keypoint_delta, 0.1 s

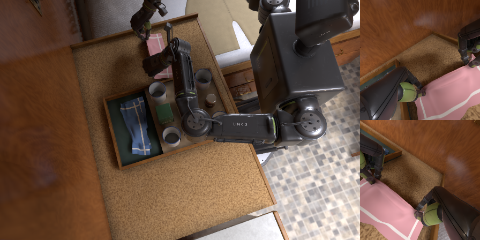R -157 931 697, 9 98 -15, -93 3 -38, 0, tips 15 37 124, 17 51 125, 7 45 63, -10 43 56, -22 41 51. L -113 931 543, -3 98 21, 97 -1 23, 0, tips 15 -41 126, 17 -53 126, 6 -45 63, -10 -43 56, -22 -42 50. Base. Camera 969, 0 95 32, 100 0 0

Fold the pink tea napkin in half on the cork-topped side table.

R490521498497501500497501500t502518493i503484493m500500500r500500501l500500501 L490520497497501500497500500t501476491i503523490m500500501r500500500l500500500 B500500500
